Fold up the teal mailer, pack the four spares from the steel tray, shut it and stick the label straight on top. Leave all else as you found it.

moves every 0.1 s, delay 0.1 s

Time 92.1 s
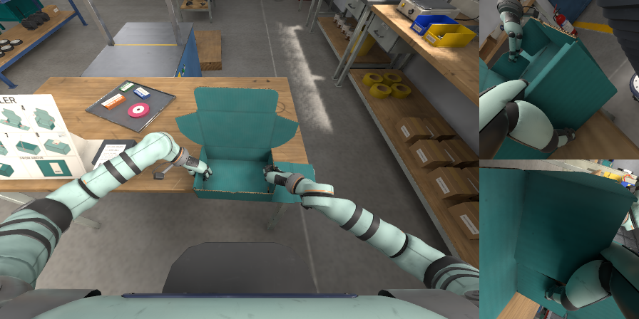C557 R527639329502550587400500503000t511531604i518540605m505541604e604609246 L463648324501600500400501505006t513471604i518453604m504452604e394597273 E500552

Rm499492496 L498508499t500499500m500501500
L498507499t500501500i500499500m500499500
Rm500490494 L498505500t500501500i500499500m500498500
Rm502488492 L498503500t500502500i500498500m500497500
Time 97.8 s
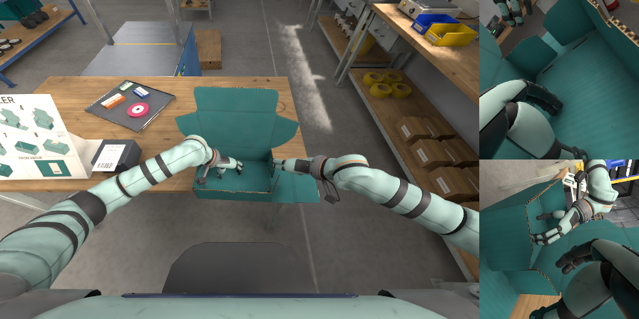C557 R538627321490585551403479516062t513502604i517577605m504576605e622584250 L489648327501600500404501471058t512497604i517425605m504426605e408602279 E500552

R517507480484505510500
R514508477484504510500
R511507476485504510500
R507508476485504510500
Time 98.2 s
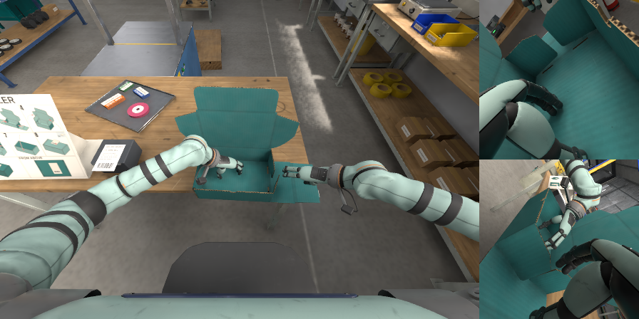C557 R545630310479593531409470529062t513502604i517577605m504576605e628573246 L489648327501600500404501471059t512497604i517425605m504426605e408602279 E500552

R503509475487505510500
R501508474491506511500
R500509474499508512500
R500510475505511512500
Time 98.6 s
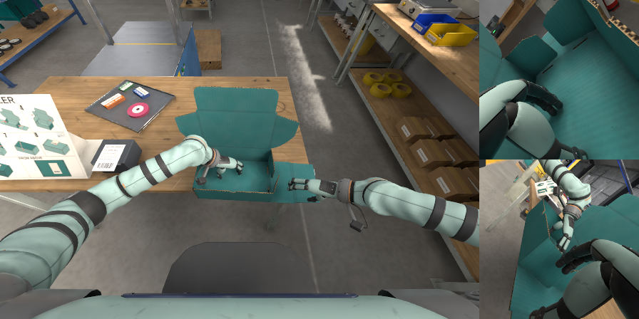C557 R546634299465592519418461542062t513502604i517577605m504576605e629574235 L489648327501600500404501472059t512497604i517425605m504427605e408602279 E500552

R501510475507513511500
R503511475508514511500
R503511475508514511500
R502509478508512510500
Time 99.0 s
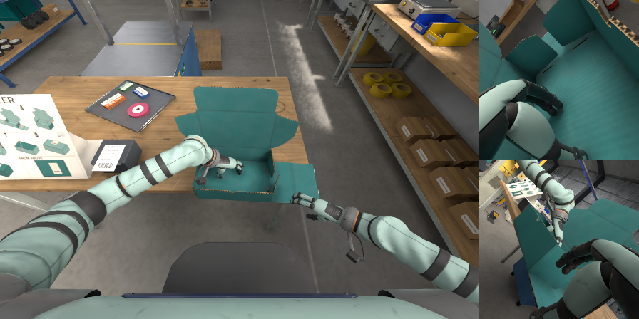C557 R547639289455582536436443551062t513502604i517577605m504576605e613593200 L489648327501600500404501471059t512497604i517425605m504427605e407602279 E500552

R501505488505507505500
hold
hold
hold
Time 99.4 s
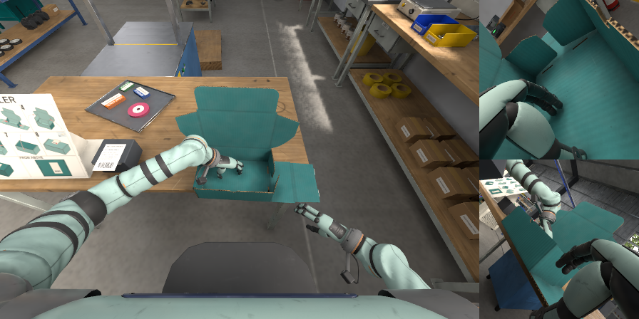C557 R548641284453576545445435553062t513502604i517577605m504576605e604597190 L489648327500600500404501471058t512496604i517424605m503426605e408602279 E500552

hold
R498518502504503504500
R498537504508507507500
R496542504509509508500
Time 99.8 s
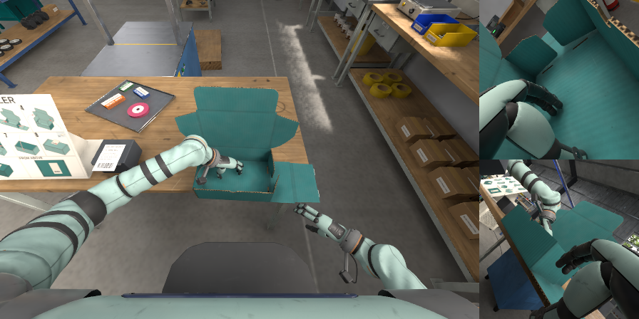C557 R547647285452572549450431552062t513502604i517577605m504576605e590606188 L489648327500600500404501471059t512497604i517425605m503427605e408602279 E500552

R496542505509508508500
R497537508508507507500
R498529512505506505500e468519521
R499516520502504502500
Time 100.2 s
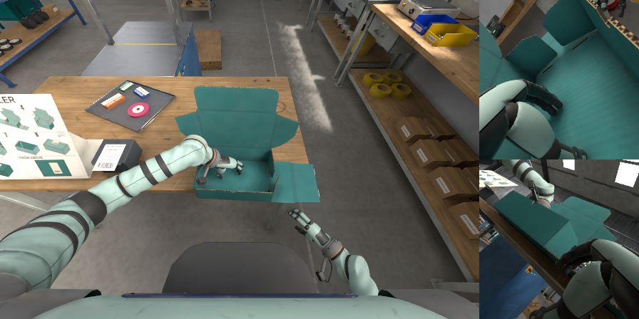C557 R546664289450558564465419546062t513502604i517577605m504576605e570617195 L489648327500600500404501471059t512496604i517424605m503426605e408602279 E500552

R501503526500501500500
R502495523
R503489516499499499500
R503481509500498500500
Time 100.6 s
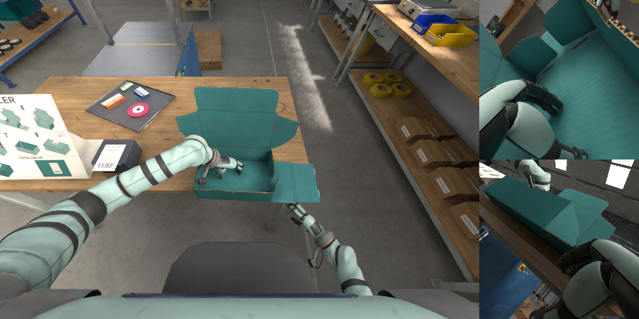C557 R546665298451557566466418546062t513502604i517577605m504576605e571620201 L489648327500600500404501471059t512496604i517424605m503426605e408602279 E500552

R502477504500497500500
R501475501498494499500
R500474502497491498500m499502500e532490501
R497474504497488497500m499504500
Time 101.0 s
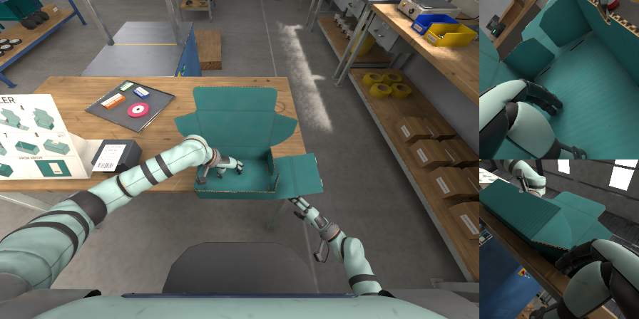C557 R547656300447559561462419545060t513502604i517577605m504573605e581617201 L489648328501600501404501471058t512496604i517424605m503425605e408602279 E500552

R493475505497485496500
R491477506497483497500m499505499
R489479508498483498500m499504499
R490479511499483498500
